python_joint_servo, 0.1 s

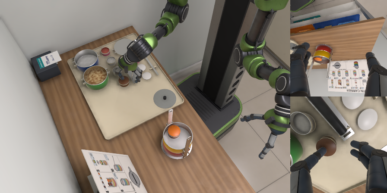R joints -22 1 104 -37 -88 -117, 487 -126 56, 0 0 -100, -70 72 -1, 56, tips 0 -38 146, 12 36 146, -12 35 147. L joints 58 -8 137 16 -85 -161, 344 477 203, 38 -19 -91, 45 89 0, 126, tips 0 75 145, 12 -74 147, -12 -74 147. Torso joints 657. Base. Camera 879 571 1139, -30 -44 -85, -79 62 -4
right.servo_j([-0.389, 0.016, 1.823, -0.643, -1.538, -2.034])
right.gripper.move(0.056)
right.move_thumb(0.000, -0.038, 0.146)
right.move_index(0.012, 0.036, 0.146)
right.move_middle(-0.012, 0.035, 0.147)
left.servo_j([1.016, -0.142, 2.383, 0.273, -1.477, -2.813])
left.gripper.move(0.126)
left.move_thumb(0.000, 0.075, 0.145)
left.move_index(0.012, -0.074, 0.147)
left.move_middle(-0.012, -0.074, 0.147)
torso.move(0.657)
base.move(0.000, 0.000, 0.000)

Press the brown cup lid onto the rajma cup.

right.servo_j([-0.324, 0.047, 1.805, -0.610, -1.516, -2.090])
right.gripper.move(0.055)
right.move_thumb(0.000, -0.037, 0.145)
right.move_middle(-0.012, 0.036, 0.147)
left.servo_j([1.018, -0.143, 2.384, 0.274, -1.477, -2.813])
